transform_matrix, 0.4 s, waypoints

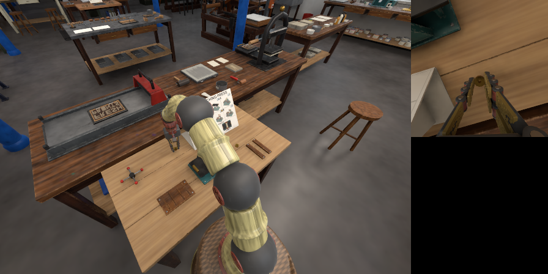R 713 17 61, 1 0 -100, 12 99 1, 23. Base. Head -29 48. Camera 51 155 898, 58 -32 -75, -48 -88 0
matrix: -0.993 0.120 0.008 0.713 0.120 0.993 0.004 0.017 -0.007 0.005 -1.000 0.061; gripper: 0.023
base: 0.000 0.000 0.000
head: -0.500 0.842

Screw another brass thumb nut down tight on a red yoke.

matrix: -0.987 -0.163 0.001 0.653 -0.163 0.987 0.006 -0.077 -0.002 0.005 -1.000 0.155; gripper: 0.002
